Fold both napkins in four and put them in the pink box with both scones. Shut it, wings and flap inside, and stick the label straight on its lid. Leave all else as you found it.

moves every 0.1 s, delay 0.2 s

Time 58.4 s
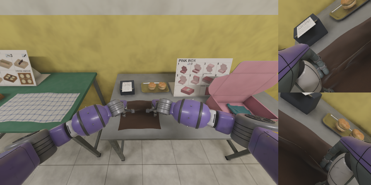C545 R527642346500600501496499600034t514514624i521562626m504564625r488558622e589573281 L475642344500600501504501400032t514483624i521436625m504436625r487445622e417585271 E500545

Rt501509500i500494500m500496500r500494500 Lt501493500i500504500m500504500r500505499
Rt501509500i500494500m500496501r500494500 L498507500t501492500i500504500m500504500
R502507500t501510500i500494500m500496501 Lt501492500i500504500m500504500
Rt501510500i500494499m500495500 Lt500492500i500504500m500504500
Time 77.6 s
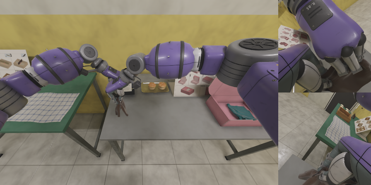C545 R473591325500600499400500499000t513537624i522549625m504550627r487548622e565528303 L472590345501600500400501499000t516464624i521450626m504454625r488453622e407546288 E500545

B500486500
B500484500
B500482500
B500480500
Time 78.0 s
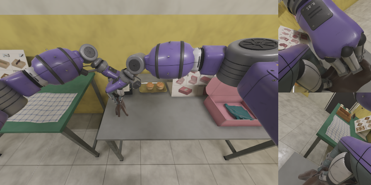C545 R473591325500600499400500499000t513537624i522549625m504550627r487548622e565528303 L472590345501600500400501499000t516464624i521450626m504454625r488453622e407546287 E500545

B500477500
B500475500
B500474500
B500472500
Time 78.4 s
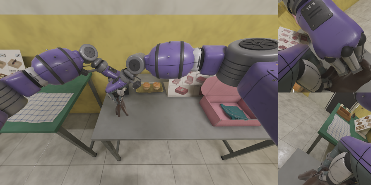C545 R473591325500600499400500499000t513537624i522549625m504550627r487548622e565528303 L472590345501600500400501499000t516464624i521450626m504454625r488453622e407546288 E500545

B500470500
B500468500
B500467500
B499466500
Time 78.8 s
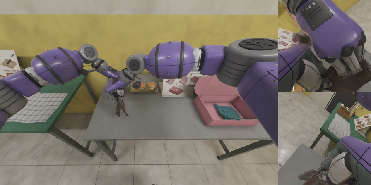C545 R473591325500600499400500499000t513537624i522549625m504550627r487548622e565528303 L472590345501600500400501499000t516464624i521450626m504454625r488453622e407546288 E500545

B499464500
B500463500
B500462500
L500500501 B500462500
